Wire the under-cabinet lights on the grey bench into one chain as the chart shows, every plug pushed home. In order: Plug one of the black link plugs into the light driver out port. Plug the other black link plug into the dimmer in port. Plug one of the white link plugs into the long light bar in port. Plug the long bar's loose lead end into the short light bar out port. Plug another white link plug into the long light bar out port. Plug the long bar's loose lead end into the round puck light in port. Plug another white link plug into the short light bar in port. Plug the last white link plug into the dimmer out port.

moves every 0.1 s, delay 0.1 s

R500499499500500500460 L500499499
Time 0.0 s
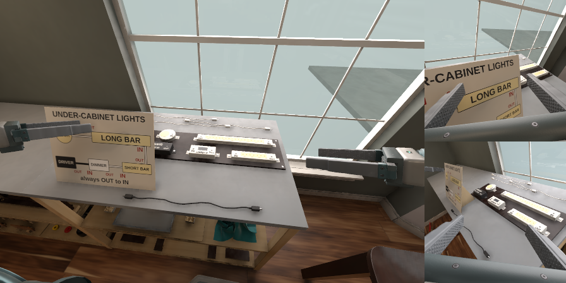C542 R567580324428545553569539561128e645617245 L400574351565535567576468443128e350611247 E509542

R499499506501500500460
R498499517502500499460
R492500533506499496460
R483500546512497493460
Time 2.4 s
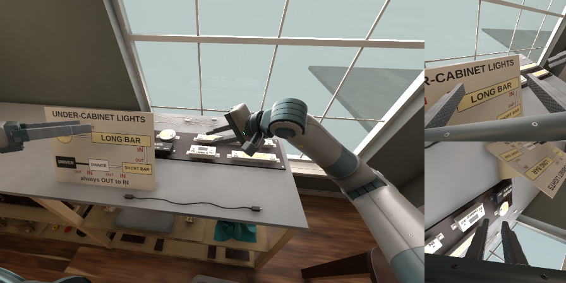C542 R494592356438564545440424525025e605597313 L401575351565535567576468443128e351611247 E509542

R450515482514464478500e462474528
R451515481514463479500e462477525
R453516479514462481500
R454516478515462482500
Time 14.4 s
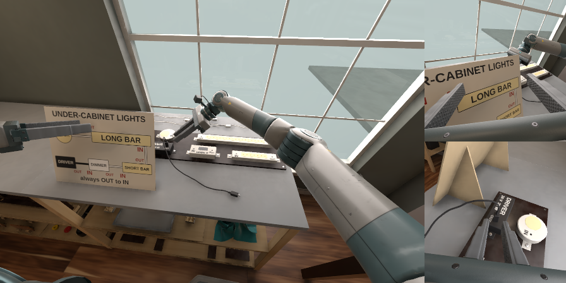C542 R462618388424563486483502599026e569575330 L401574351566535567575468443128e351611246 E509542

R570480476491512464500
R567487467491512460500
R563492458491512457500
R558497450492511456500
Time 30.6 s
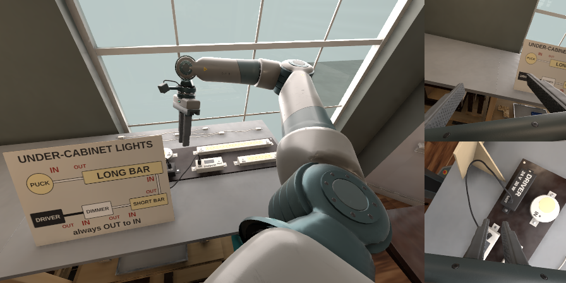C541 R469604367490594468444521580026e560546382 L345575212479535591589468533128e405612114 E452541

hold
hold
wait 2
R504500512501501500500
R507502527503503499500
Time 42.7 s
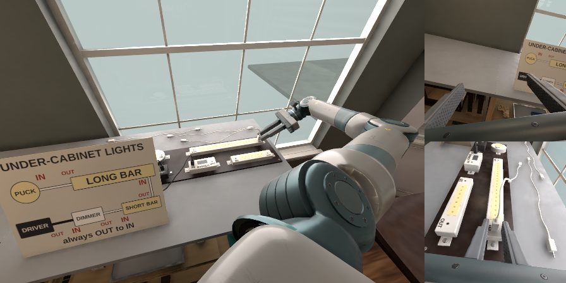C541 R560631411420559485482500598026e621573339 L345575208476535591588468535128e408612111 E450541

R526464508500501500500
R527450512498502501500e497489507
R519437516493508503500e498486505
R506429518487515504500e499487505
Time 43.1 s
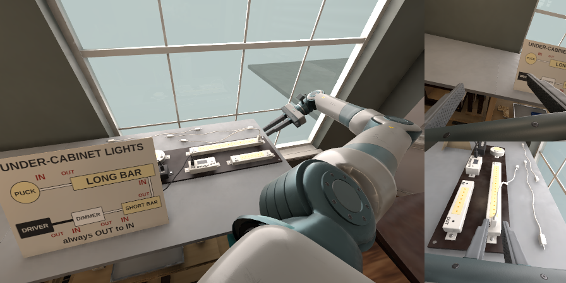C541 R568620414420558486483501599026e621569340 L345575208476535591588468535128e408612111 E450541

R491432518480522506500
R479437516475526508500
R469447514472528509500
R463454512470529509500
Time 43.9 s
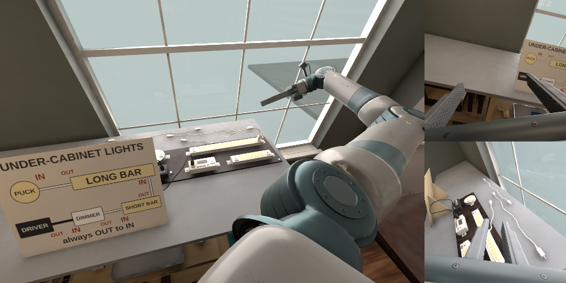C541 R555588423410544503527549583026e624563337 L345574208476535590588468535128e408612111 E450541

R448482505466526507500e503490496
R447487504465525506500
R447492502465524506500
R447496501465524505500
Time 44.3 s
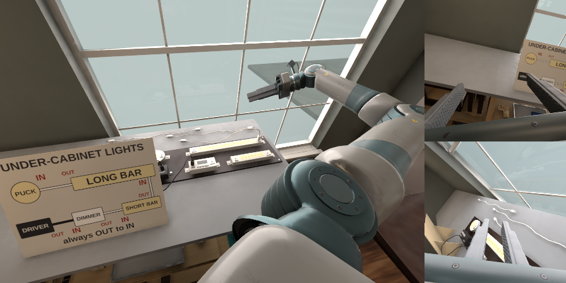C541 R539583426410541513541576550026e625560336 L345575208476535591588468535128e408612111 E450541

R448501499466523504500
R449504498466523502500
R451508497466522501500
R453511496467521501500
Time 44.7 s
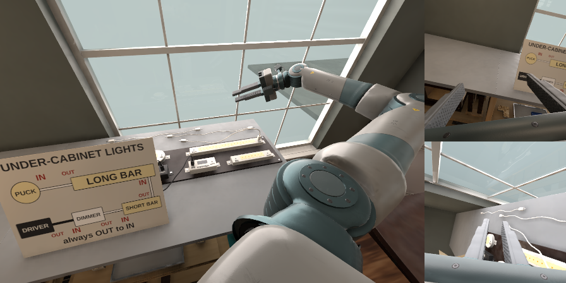C541 R520583426413544520546589503026e622551340 L345575208476535590588468535128e408612111 E450541

R455514496467520500500
R457516495468520499500
R460518495469520498500e478490526
R462519494470519497500e477494526
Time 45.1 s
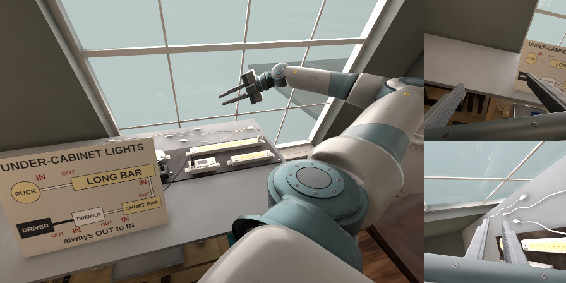C541 R508587425417551522543584467026e618546345 L345575208476535590588468535128e408612111 E450541

R464521493471519497500
R465523493471520496500
R466526492470521495500
R466528491470521494500
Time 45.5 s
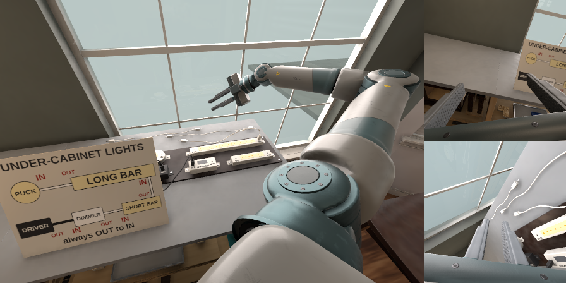C541 R495594423424562520534564431026e609545356 L345575208476535590588468535128e408612111 E450541

R467530490469522494500
R468533490468523493500
R468538489468525492500
R468543488469525491500
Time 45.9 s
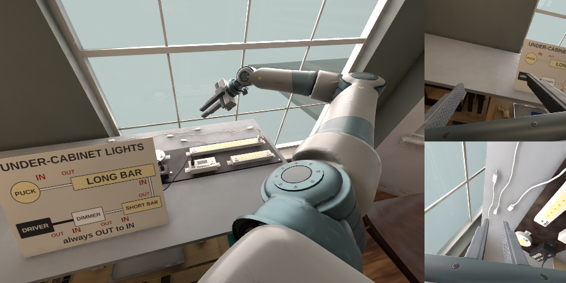C541 R484604420433573513519534408026e598553365 L345575208476535590588468535128e408612111 E450541

R468549487472523491500
R468551487477520493500
R472549489485514495500
R477541492492508497500
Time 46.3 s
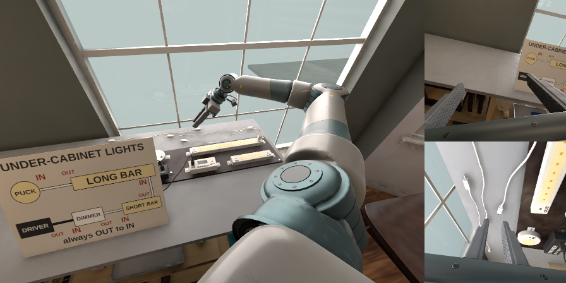C541 R475617417442581506500507400026e589561371 L345575207476535590588468535128e408612111 E450541

R486527495
R493514497
hold
hold
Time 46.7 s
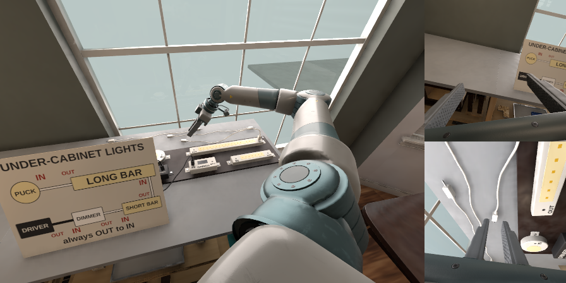C541 R470628415444583504493500400026e583567374 L345575207476535591588468535128e408612111 E450541

hold
R496506500e494500503
R491513501e490506504
R485521501e484512506
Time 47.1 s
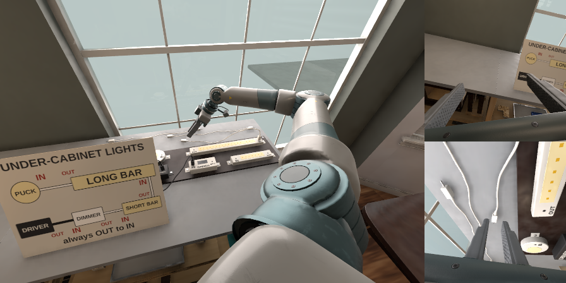C541 R469629415444583504493500400026e583567374 L345575207476535591588468535128e408612111 E450541

R482526501e482516506
R483525501
R486522501
R490516500
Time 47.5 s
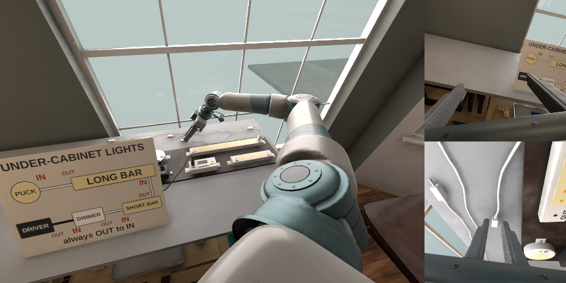C541 R464637416444583504493500400026e578571376 L345575207476535591588468535128e408612111 E450541

R493511499
R496506500500500500500
hold
hold
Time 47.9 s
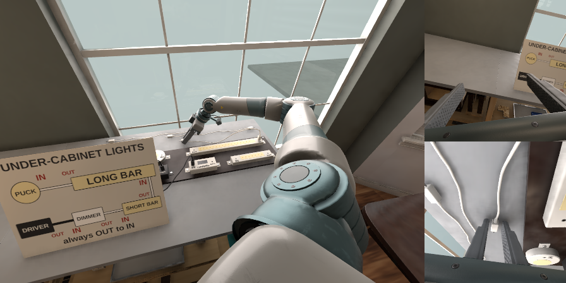C541 R461641416444583504493500400026e575574377 L345575207476535591588468535128e409612111 E450541

R500499499500500500474
hold
hold
hold
hold
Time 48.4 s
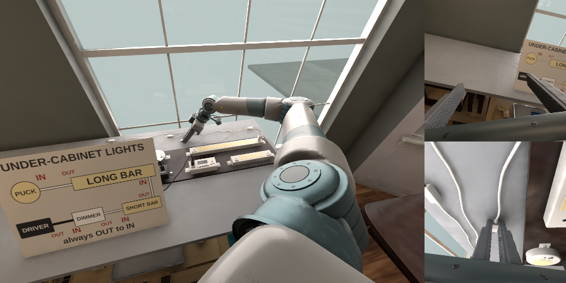C541 R461641416444583504493500400013e575574377 L345575207476535591588468535128e408612111 E450541

hold
R503490500
R508480500501499500500
R518464499503495501500
R529455498507489501500
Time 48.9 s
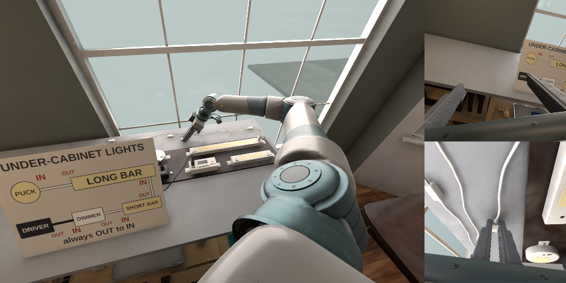C541 R462638416444583504493500400013e575573376 L345575207476535591588468535128e409612111 E450541

R538452497512481502500
R542455495517473502500
R542462494521469503500
R541468493523467504500
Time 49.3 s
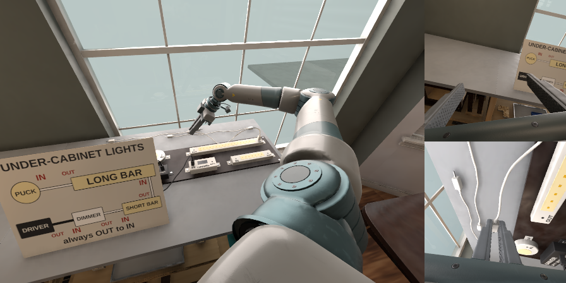C541 R473624415442581503513514402013e585565373 L345575207476535591588468535128e408612111 E450541

R540473492523467505500
R540477491524468506500
R540479491524469506500
R539481490524470507500
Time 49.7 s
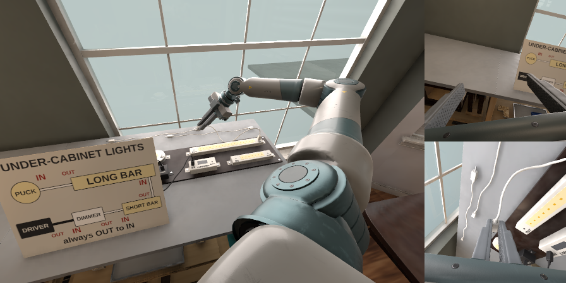C541 R485616413437577502544538419013e597555366 L345575207476535591588468535128e408612111 E450541

R539483491524472507500
R539485490524473507500e528477472
R539486490525474507500e528484471
R539487489525474507500e527487470
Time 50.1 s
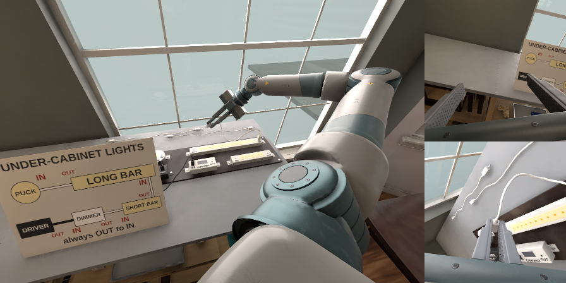C541 R497611410431572501561559447013e607545358 L345575207476535591588468535128e408612111 E450541

R540488489526474507500e527491469
R541490488527474507500e527497468
R543490488529474507500
R544492487530475507500
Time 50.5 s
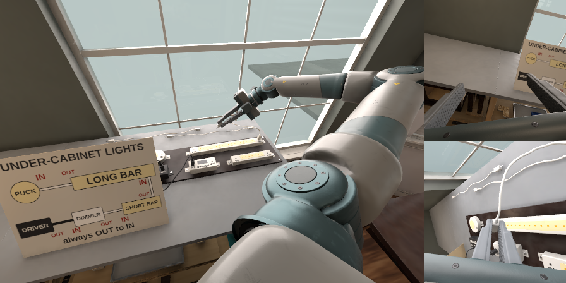C541 R511607407424566501565575489013e618541345 L345575208476535591588468535128e408612111 E450541

R545494486532475507500
R546495485533475507500
R546496485534475506500
R547498484535475505500
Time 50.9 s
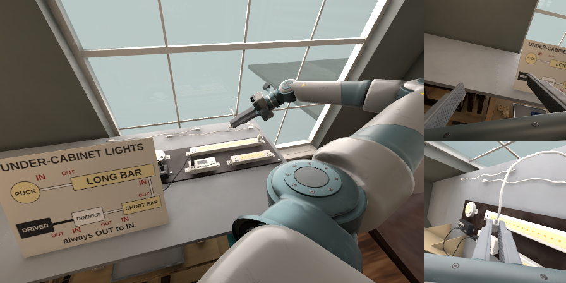C541 R523606403420560502558577527013e624543337 L345575208477535591588468535128e408612111 E450541

R547501483536475504500e523528459
R548503482537476504500e521533459 Le500501500
R547505482538476503500e518536459
R547508482538476501500e516534459
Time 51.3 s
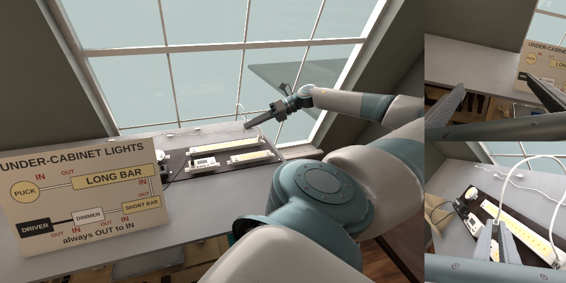C541 R540606398416554503540557571013e633554321 L345575208476535591588468535128e408612111 E450541

R546511481538476500500e512535463
R546516481538477498500e510535463
R545520480535479498500e508534463
R543526480531481497500e505534467
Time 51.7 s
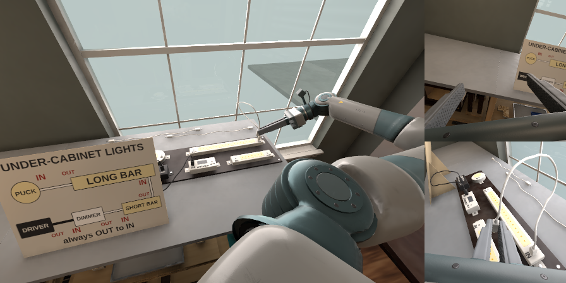C541 R552609393415553504522527594013e636562312 L345575208477535591588468535128e408612111 E450541

R536531481523486497500e503529472
R528534484516490498500
R518532489
R510526493504497499500
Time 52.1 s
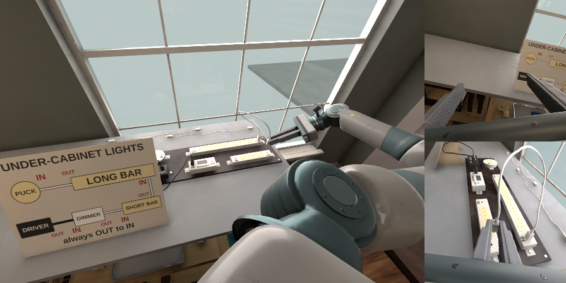C541 R563619387416554505508502600013e637572302 L345575208476535591588468535128e408612111 E450541

R504516497
hold
hold
hold
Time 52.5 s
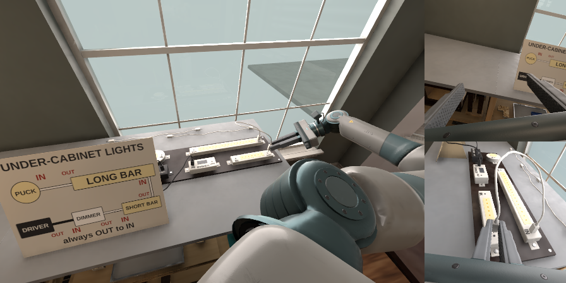C541 R565624386416554505506500600013e637575301 L345575208476535591588468535128e408612111 E450541

R500500499
hold
hold
hold
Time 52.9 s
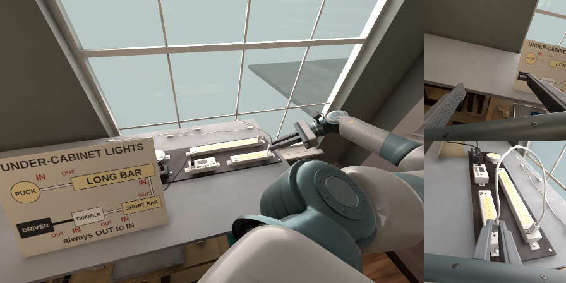C541 R565624386416554505506500600013e637575301 L345575208476535591588468535128e408612111 E450541

R500502501
R500505502
R500508502
R500511502
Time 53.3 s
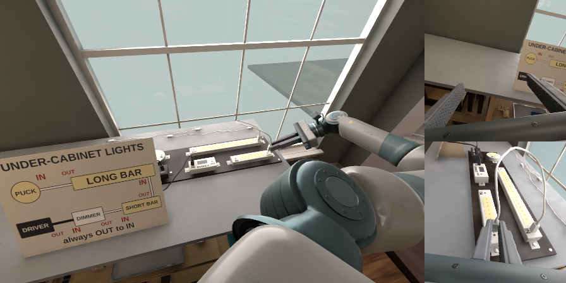C541 R565625386416554505506500600013e637576301 L345575208476535591588468535128e408612111 E450541

R500512501
R500512500
R501513500
R500514499
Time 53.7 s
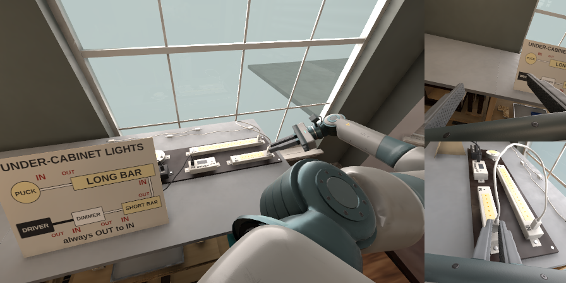C541 R565629387416554505506500600013e636578302 L345575208476535591588468535128e408612111 E450541

R500515499
R500516499
R500515499499500498500
hold
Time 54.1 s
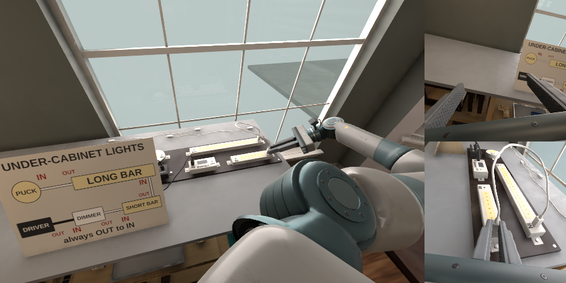C541 R565631388415553506506499600013e636579303 L345575208476535591588468535128e408612112 E450541

hold
hold
R500507499
R500501499
R499499499
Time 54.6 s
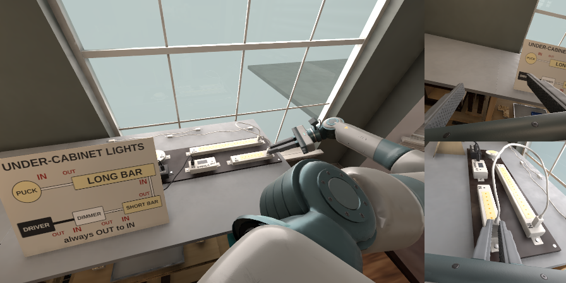C541 R565631387415553506506499600013e636579302 L345575208476535591588468535128e408612112 E450541

R499498499
hold
R500498499
hold
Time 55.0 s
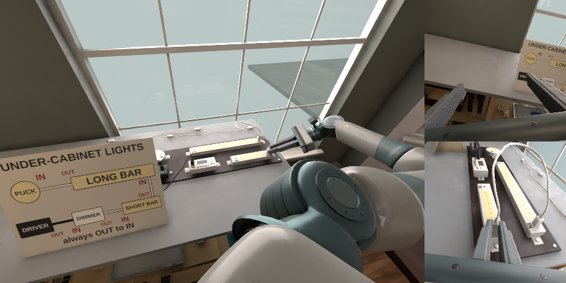C541 R565631387417555505506500600013e636577302 L345575208476535591588468535128e408612111 E450541

R500498499
hold
hold
R500499499500500500500
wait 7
R500499499500500500513
hold
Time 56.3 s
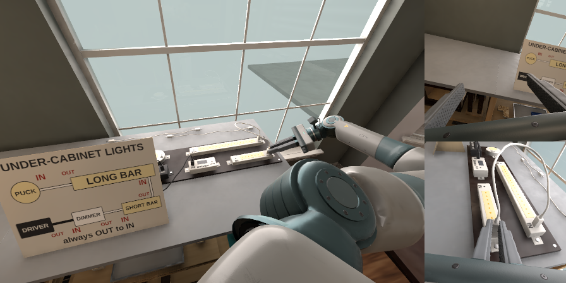C541 R565631387417555505506500600015e636577302 L345575208476535591588468535128e408612111 E450541

R500498499
R500499500500500501500
R501499500
R501499500
hold
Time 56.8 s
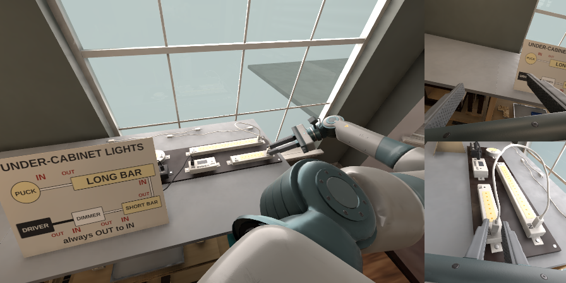C541 R565631387416555505506500600026e636577302 L345575208476535591588468535128e408612111 E450541

R503497500
R506495500
R513488502
R517478506
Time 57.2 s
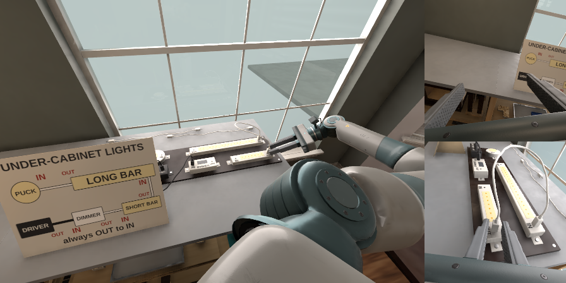C541 R566630387416554505506500600026e637577301 L345575208476535591588468535128e408612111 E450541

R517464518500499499500
R510453530500498498500
R495447542501496495500
R479447549501494492500e485470560
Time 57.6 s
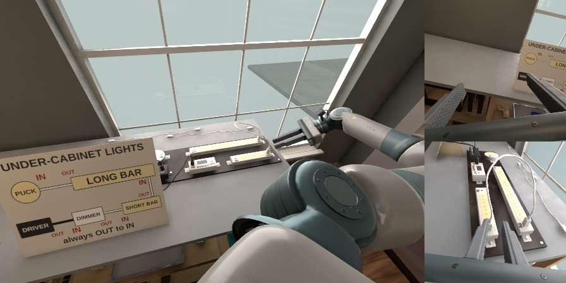C541 R571619393417555504505500600026e636570308 L345575208476535591588468535128e408612111 E450541

R462452553502492489500
R450459553503491487500
R441468551505491485500
R435475548505491483500
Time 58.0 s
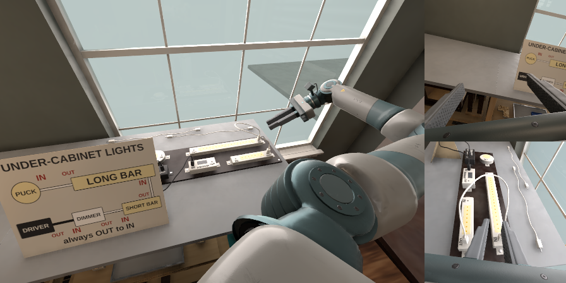C541 R562606407423563499498498600026e631563324 L345575208476535591588468535128e408612111 E450541

R431482544506492481500e455481569
R428488542507493479500e449488569
R427494539507494476500
R427498536508496474500
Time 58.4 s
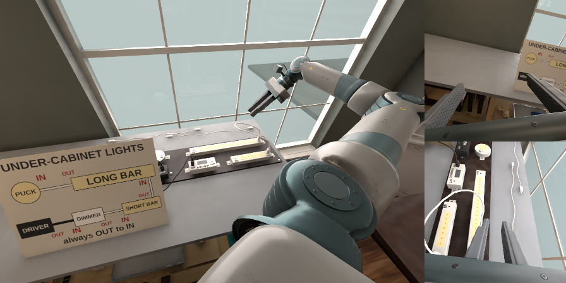C541 R542600421437577496487494599026e618556346 L345575208476535590588468535128e408612111 E450541

R427502532508497471500
R429506529508498469500
R431510526508499467500
R433512523508499466500
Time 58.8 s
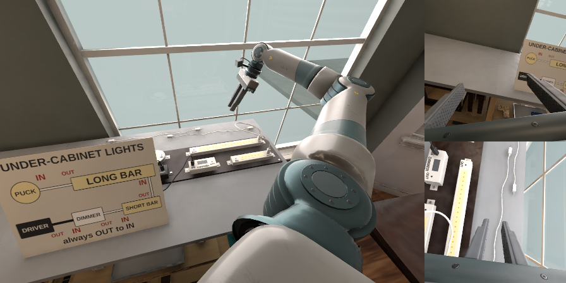C541 R519600432463593500480492598026e596553367 L345575208476535590588468535128e408612111 E450541

R436515519508500464500
R438517516507500463500e387493537
R442520512507501462500
R444522508506501462500
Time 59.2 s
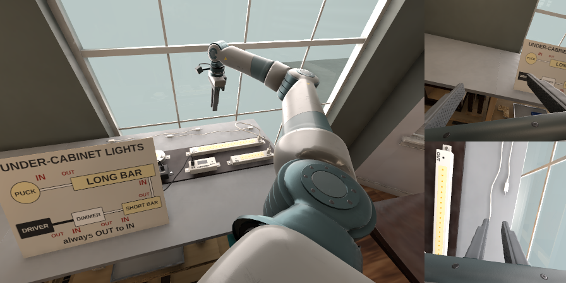C541 R496606439504600507476494597026e556551384 L345575207476536590588468535128e408612111 E450541

R447524505506501462500
R449529501505501465500
R453534497504501471500
R459538494503501478500
